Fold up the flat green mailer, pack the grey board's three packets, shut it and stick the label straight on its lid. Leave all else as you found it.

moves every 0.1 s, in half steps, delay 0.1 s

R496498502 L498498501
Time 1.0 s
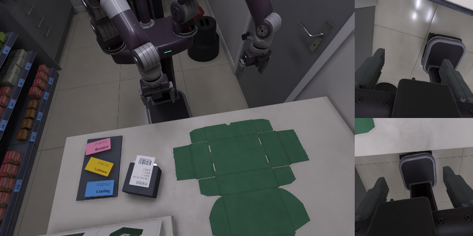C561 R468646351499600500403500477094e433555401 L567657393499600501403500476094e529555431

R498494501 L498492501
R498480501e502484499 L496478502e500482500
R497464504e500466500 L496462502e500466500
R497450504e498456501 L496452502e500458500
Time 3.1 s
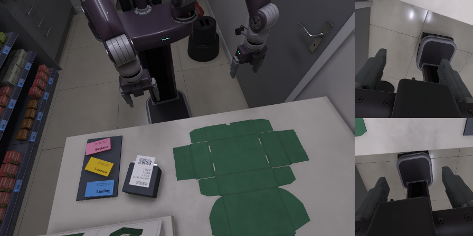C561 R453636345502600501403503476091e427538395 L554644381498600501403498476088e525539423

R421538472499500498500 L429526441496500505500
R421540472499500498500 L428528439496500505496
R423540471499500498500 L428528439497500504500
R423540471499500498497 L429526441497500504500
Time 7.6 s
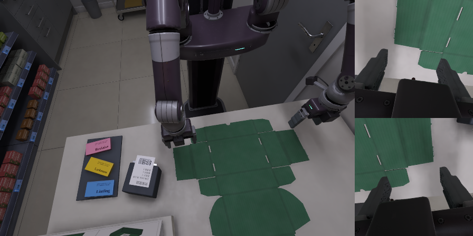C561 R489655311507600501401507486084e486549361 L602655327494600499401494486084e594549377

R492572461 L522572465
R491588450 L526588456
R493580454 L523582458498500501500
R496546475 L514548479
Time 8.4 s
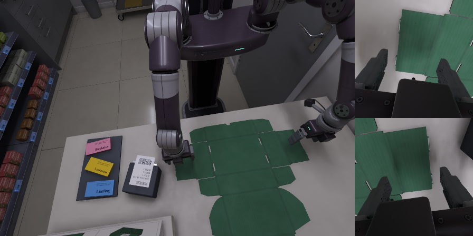C561 R487674301507600501401507486084e484568350 L608674318493600499401493486084e599567367

R498524501 L501518502
R497542506 L501534506
R499550510 L500540509
R501550511498500501500 L501540511
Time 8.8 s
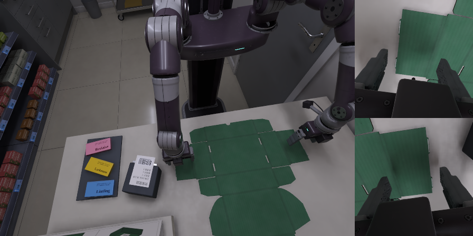C561 R486679301507600501401507486084e484571349 L608678318493600499401493486084e599570366

R502538508 L500540509
R504522503 L497538506
R504510503 L495530503
L495518503
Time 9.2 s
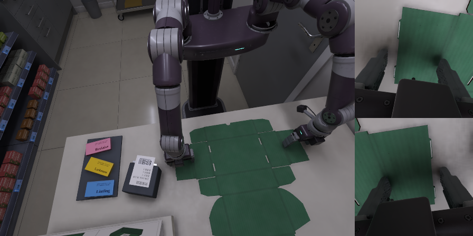C561 R487688302506600501401506486084e484577347 L608687319493600499401493486084e600576364

L496514500
hold
hold
R515502503 L484506500
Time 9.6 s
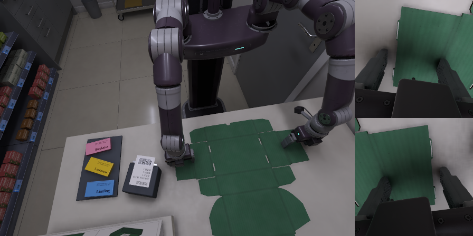C561 R487688302506600500401505486084e485577347 L607688319496600499401495486084e599578363

R525500509 L471500502
R520498528 L473500522
R504498550 L484500545
R498500572 L488500575
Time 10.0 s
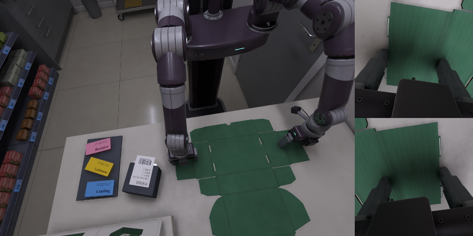C561 R490688304505600500401505486085e487575348 L604688320495600499401495487085e597576364

R498500588 L490502590
R500500591 L490502590
R500502587 L491502587
R499502585 L492502589
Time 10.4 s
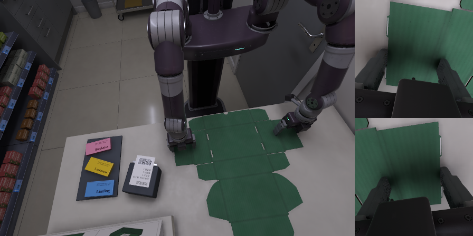C561 R489688318505600499401505486085e486568352 L603688334495600498401495487085e598568368

R499502590 L492504589
R498502592 L490504590
R498502588 L489504593
R500502575 L492504577
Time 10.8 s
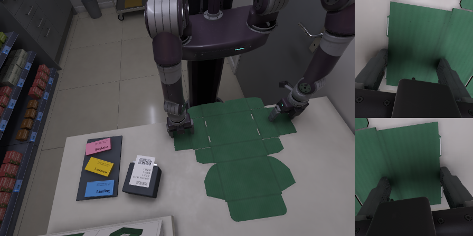C561 R488688335505600498401505486085e485563357 L602688351495600497401495487085e599563375

R498502556 L495502557505498504500
R490496528 L508498532
R481488506 L521488514505498504500
R483472498509500500500 L515472503510500501500
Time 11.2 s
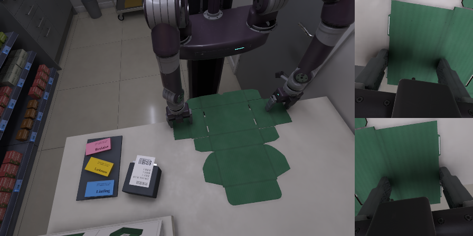C561 R486688349505600499401505486084e483562363 L601688365494600498401494487084e600562381

R493462504516500505500 L505462504516500500500
R498458505518500508500 L500458504520500498500
R498458508518500508500 L501456506521500497500
R496470509513500507500 L500468509514500497500
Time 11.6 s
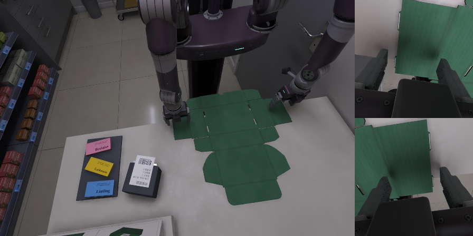C561 R484680348503600509401504486084e483555359 L604681365494599508401495486084e602555377

hold
hold
hold
R500498500
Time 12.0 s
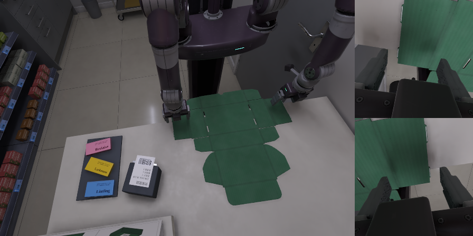C561 R483676349500599514401502487084e484552360 L604677366495599515401497486084e600553378

L501498502
hold
L502498504
hold
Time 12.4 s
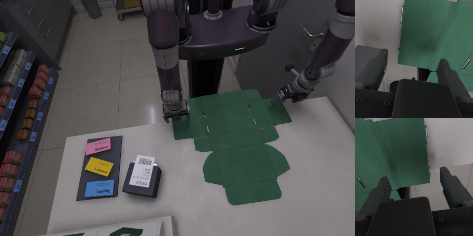C561 R483676349500599515401502487084e484552360 L604677366495599515401497486084e600553378

hold
R496498497488504500492 L503496494486498496492
R491496496478508501500 L506492485473494492500
R489492497473510501500 L506490485469492489500
